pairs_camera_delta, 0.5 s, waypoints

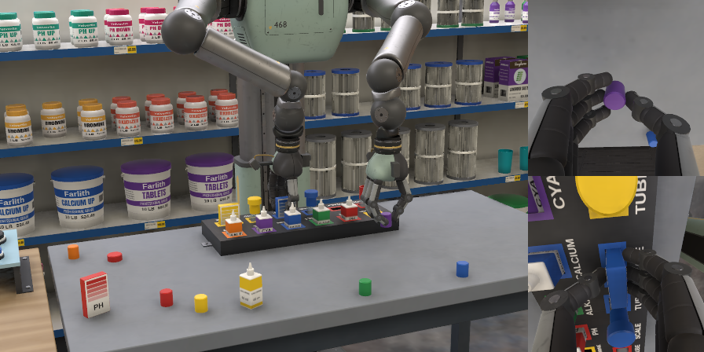R 55 75 1878, -2 95 31, -33 -30 89, 16, tips 0 -18 144, 23 16 147, 0 16 146, -23 16 146. L 276 89 1681, 3 97 24, 98 -8 20, 19, tips 0 18 145, 23 -13 146, 0 -19 147, -23 -13 146. Base. Camera 608, -3 -97 -25

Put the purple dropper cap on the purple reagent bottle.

R: position x=-1 y=-17 z=-5 rotation rx=-0.5 ry=+0.1 rz=-0.3 grip=+13 thumb thumb_x=+0 thumb_y=-6 thumb_z=+1 index index_x=+0 index_y=+7 index_z=+0 middle middle_x=+0 middle_y=+6 middle_z=+0 ring ring_x=+0 ring_y=+6 ring_z=+0 | L: position x=-2 y=-56 z=-13 rotation rx=+0.3 ry=+0.0 rz=+0.1 grip=-14 thumb thumb_x=+0 thumb_y=-2 thumb_z=+0 index index_x=+0 index_y=-1 index_z=+0 middle middle_x=+0 middle_y=+5 middle_z=-2 ring ring_x=+0 ring_y=-1 ring_z=+0 | base forward=+0 left=+0 turn_left=+0.0
